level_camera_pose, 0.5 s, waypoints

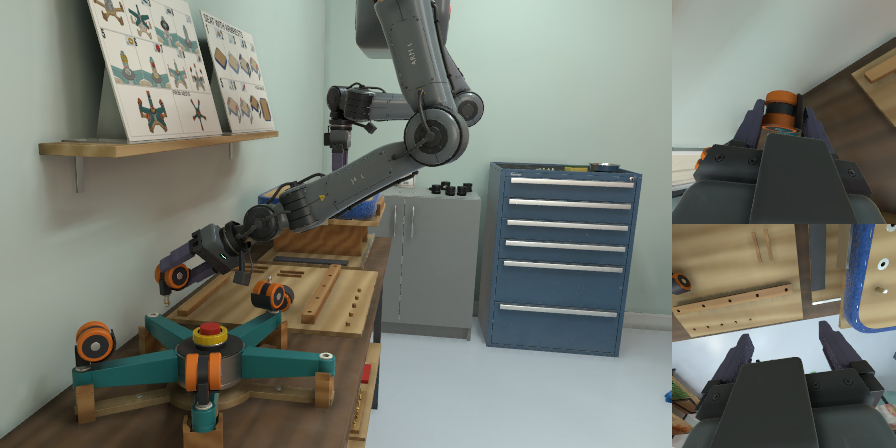R 15 162 1586, 0 100 0, 14 0 99, 94. L -307 313 1061, -85 52 8, 46 65 61, 53. Base. Camera 474, 1 19 98, 100 -3 0
R504541646500600500514500599094 L423578515415552508546565561053 B500500500

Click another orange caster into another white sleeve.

L418579514412548501537566565043
